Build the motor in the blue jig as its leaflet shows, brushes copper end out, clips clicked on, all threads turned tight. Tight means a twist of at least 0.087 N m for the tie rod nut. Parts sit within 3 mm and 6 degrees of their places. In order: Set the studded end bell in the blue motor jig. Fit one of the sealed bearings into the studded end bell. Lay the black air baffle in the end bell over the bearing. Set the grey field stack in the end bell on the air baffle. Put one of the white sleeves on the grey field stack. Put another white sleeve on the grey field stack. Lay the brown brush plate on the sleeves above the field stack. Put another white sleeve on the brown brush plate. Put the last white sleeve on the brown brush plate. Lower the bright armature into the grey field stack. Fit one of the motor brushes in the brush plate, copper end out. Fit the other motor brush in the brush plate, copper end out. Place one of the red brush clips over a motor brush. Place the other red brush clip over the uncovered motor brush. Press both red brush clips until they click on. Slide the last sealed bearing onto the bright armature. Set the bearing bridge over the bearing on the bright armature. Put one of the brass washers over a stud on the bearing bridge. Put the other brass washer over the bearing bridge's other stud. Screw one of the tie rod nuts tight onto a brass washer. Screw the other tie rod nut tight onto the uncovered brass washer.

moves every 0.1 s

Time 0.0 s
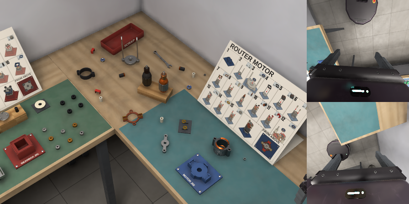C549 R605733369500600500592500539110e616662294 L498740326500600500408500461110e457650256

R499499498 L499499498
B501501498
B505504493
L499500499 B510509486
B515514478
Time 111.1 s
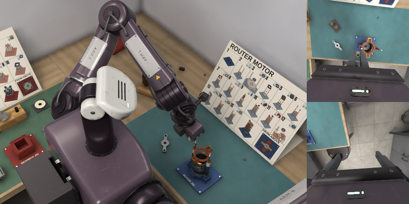C549 R599733334500600500558500418110e527662307 L530766441520597516562500421012e470673483

L503496492
hold
hold
hold
hold
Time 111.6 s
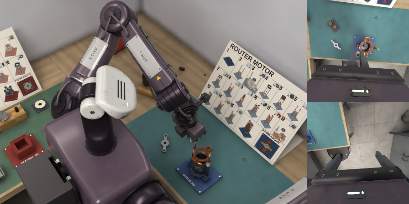C549 R599733334500600500558500418110e527662307 L531765440520597516561500421012e471672482

hold
hold
L498500501
hold
hold
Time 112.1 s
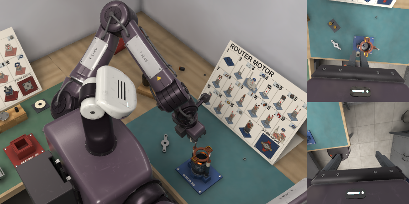C549 R599733334500600500558500418110e527662307 L531765440520597516561500421012e471672482

hold
L504500503
L508501506
L508502505
L506502504
L502501502
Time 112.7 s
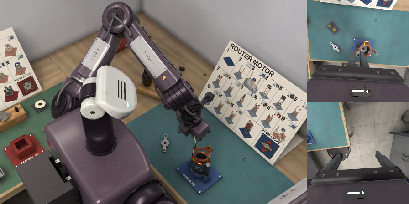C549 R599733334500600500558500418110e527662307 L535766442520597516561500421012e473673482

L499500500500500499500
hold
hold
hold
L498502501
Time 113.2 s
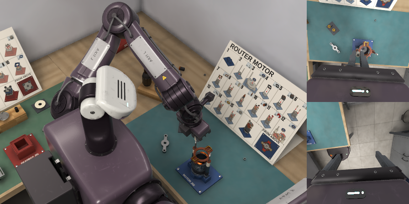C549 R599733334500600500558500418110e527662307 L535767442521597516561500421012e473674482

L498504501
L498504500
L498504500
hold
hold
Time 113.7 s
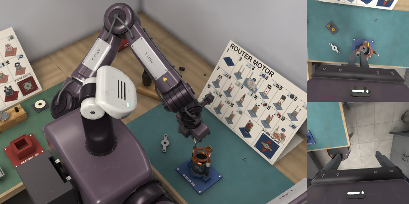C549 R599733334500600500558500418110e527662307 L535769442521597516561500421012e474675482

hold
L498504500
L498509500
L499514501500500501500
L499518501
L498517501
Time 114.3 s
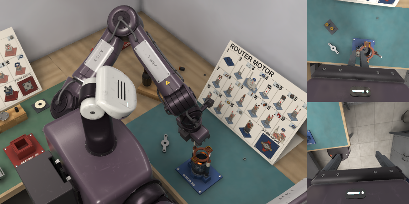C549 R599733334500600500558500418110e527662307 L535775442520597516561500421012e477677482

L498514501
L498509500
L498504500500500500511
hold
hold
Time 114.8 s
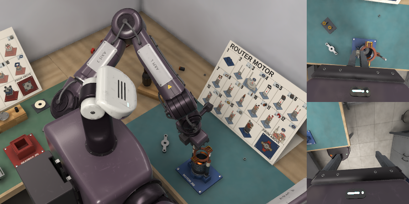C549 R599733334500600500558500418110e527662307 L535779442520597516561500421012e479680483

hold
hold
hold
hold
hold
L499496500
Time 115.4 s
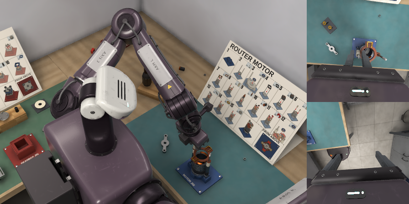C549 R599733334500600500558500418110e527662307 L534779442520597516561500421023e479680483

L499491500e496494498
L498482501e492490498
L497474502e488488500
L495469509e482488504
L493468518500501500500e475489509
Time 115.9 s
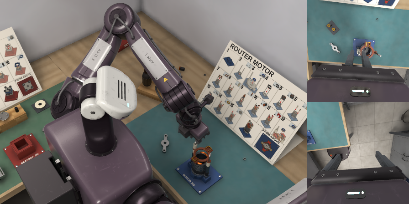C549 R599733334500600500558500418110e527662307 L534770443520597516561500421023e472674483

L489475530500502499500e468494516
L484486542500502500509e464501522
L482495549500503500500e462507525
L481501551500503500500e462511524
L481503551500503500500e462513521
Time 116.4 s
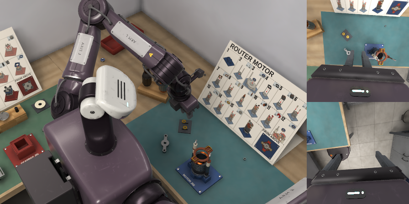C549 R599733334500600500558500418110e527662307 L527762466521597514558500418027e451675495

L481503551501503500500e463515518
L481502551501503500500e464516515
L481502551500503500500e465517512
L481503552500503500500e468517509
L481503552501503500500
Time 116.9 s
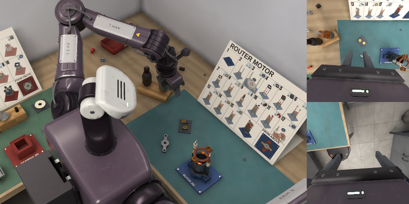C549 R599733334500600500558500418110e527662307 L517764495522597513552499415032e431685503

L481504551501503500500
L481505551500503500500
L482505551500503500500
L482506550501503500500
L482508550501503500500
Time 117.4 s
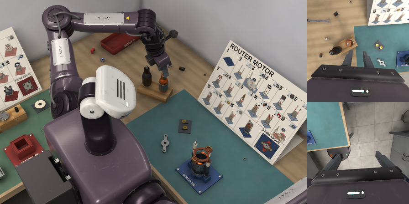C549 R598733334500600500558500418110e527662307 L508767524523597512547499412032e419694506

L482510549501503500500
L482515547501503500500e497515504
L483519546501503499500e502518506
L485526542500503500500e504518506
L486532539e508517506
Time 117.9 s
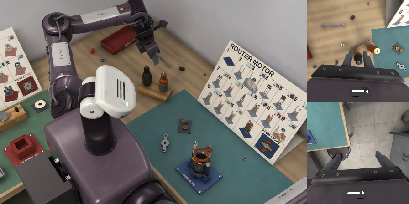C549 R598732334500600500558500418110e527662307 L499777550523597510542499409032e417703509

L488537534501502500500e509518506
L489540529e511519506
L491542524501501499500
L493539520501501499500
L495529513
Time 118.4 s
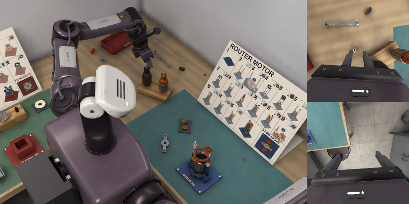C549 R598733335500600500558500418110e527662307 L493799566524597510540500408032e422712511

L497518507500501500500e508510503
L499507502e505509502
Le502504501
hold
hold
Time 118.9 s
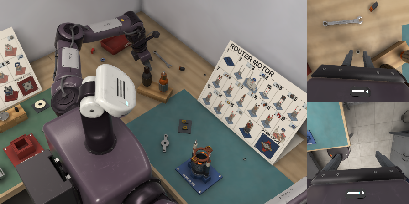C549 R598733335500600500558500418110e527662307 L493804568524597510539500408032e424715512

hold
hold
hold
L500499499
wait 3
L500503498
L500508498
L500513499
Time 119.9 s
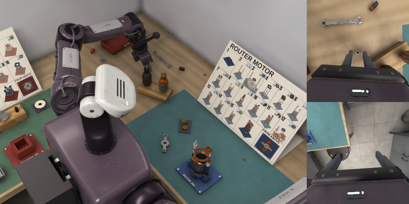C549 R598733335500600500558500418110e527662307 L493806568524597510539500408032e424716512

L500515500
L500512499
L500508499
hold
hold
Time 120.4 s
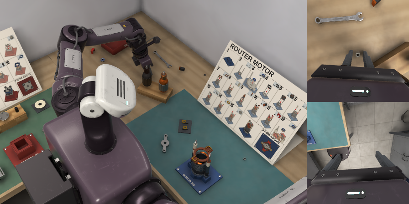C549 R598733335500600500558500418110e527662307 L494812568524597510539500408032e426718512

L499499499501500500468
L499499499
hold
hold
hold
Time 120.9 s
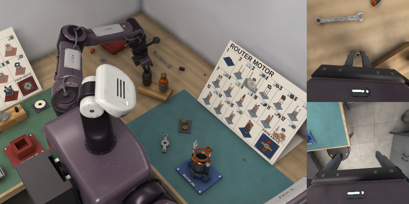C549 R598733335500600500558500418110e527662307 L493812568524597510539500408017e426718512

hold
hold
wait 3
L500494499
L500487498
L503477495
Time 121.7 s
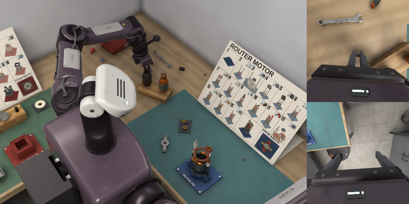C549 R598733335500600500558500418110e527662307 L494808568524597510539501408012e425717512

L507468491
L514462484500499500500
L520463477500498500500e503486499
L527468470499498500500e510487500
L532473465499498500500e512489500
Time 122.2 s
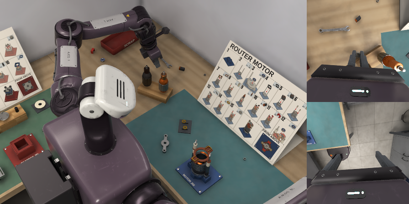C549 R598733334500600500558500418110e527662307 L505790556524597511541500409012e424711511

L534477462500498500500
L534480460500498500500
L534484458500498500500
L533487457500497500500
L531489456500497500500
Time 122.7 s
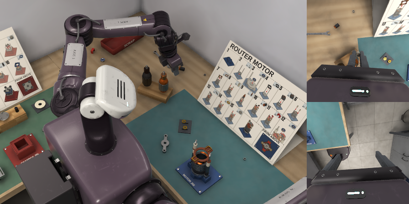C549 R598733334500600500558500418110e527662307 L523781533523597512546501411012e434706511

L530490454500498500500e528489497
L528491452500498500500e529485495
L525491451499497500500e529484493
L522491449499497500500e529481490
L519491449500497499500e529481488
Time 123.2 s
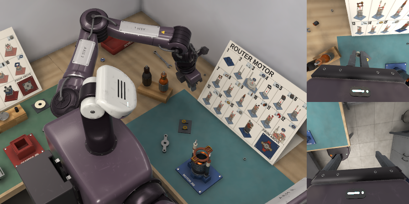C549 R599733334500600500558500418110e527662307 L538776506522597513550500413012e448698508

L516491448500497499500e528485488
L513491447499497500500e529481484
L510491447499498500500e528480482
L507491446500498500500e527479479
L504491445500497500500e526482478
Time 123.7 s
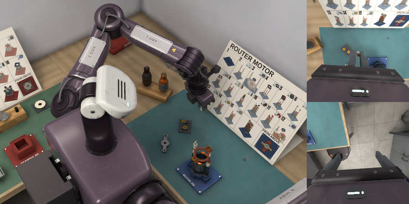C549 R599733334500600500558500418110e527662307 L544771476522597515554501416012e463687499

L502491445500497500500e525481475
L500491446500497500500e524481473
L498492446499497500500e523485473
L496492445499498500500e522485471
L495492445500498500500e520483466
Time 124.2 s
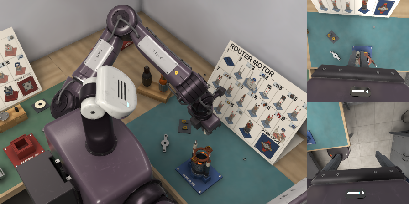C549 R599733334500600500558500418110e527662307 L544767446521597516559501419012e475677484

L494494448500497500500e520488467
L494496452e519495472
L495497465499499500500
L496498479499499500500
L497499491
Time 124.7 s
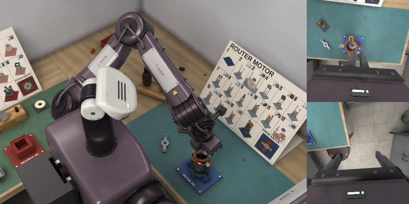C549 R599733334500600500558500418110e527662308 L542765426520597516561500421012e483674470

hold
hold
hold
hold
hold
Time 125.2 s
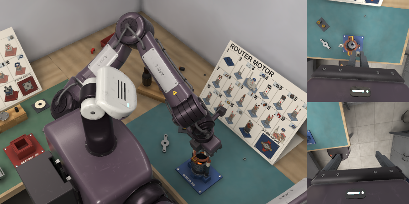C549 R599733334500600500558500418110e527662308 L541765426520597516561500421012e483674470

hold
L498500502
hold
hold
hold
L503500502
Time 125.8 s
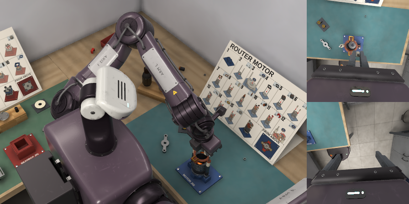C549 R599733334500600500558500418110e527662308 L541766426520597516561500421012e483674470

L508501504
L508502504
L505502503
L502501502
hold
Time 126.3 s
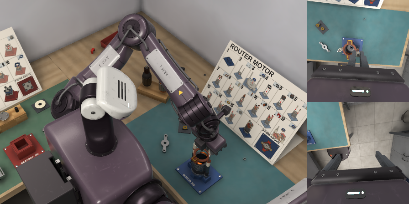C549 R599733334500600500558500418110e527662307 L545767428520597516561500421012e485675470

hold
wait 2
L499501500
L499503500
L498505500
L498505500
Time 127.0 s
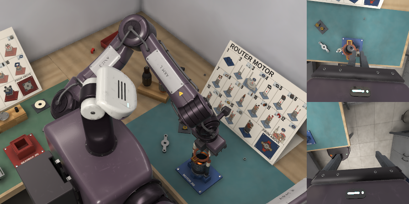C549 R599733334500600500558500418110e527662307 L545768428520597516561500421012e485676470

L498503500501499500500
hold
L499500500500500499500
hold
hold
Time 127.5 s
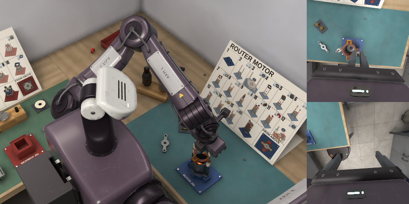C549 R599733334500600500558500418110e527662307 L545769428521596517562500421012e486676469

L498503501
L498508500
L498514500
L498517501
L499517501
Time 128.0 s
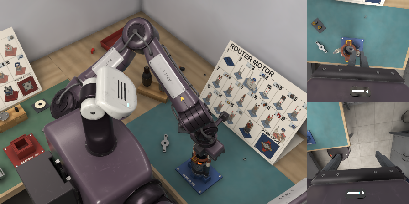C549 R599733334500600500558500418110e527662307 L545775428521596517562500421012e488679470

L498514501
L498509500
L498504500500500500511
hold
hold
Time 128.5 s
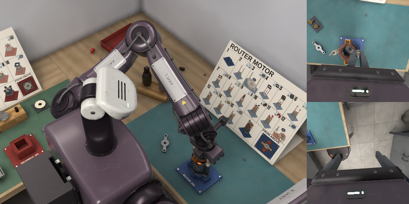C549 R599733334500600500558500418110e527662307 L545779428521596516562500421012e490681470

hold
hold
hold
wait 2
L499495500
L499490501
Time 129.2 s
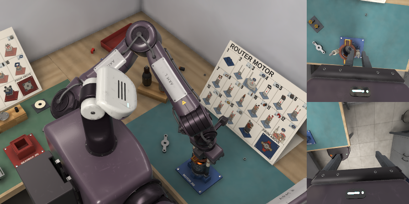C549 R599733334500600500558500418110e527662307 L545779428520596516562500421023e489681470

L498483501e494490498
L497475502
L495468508
L493466516
L489472529501500499500e473486516
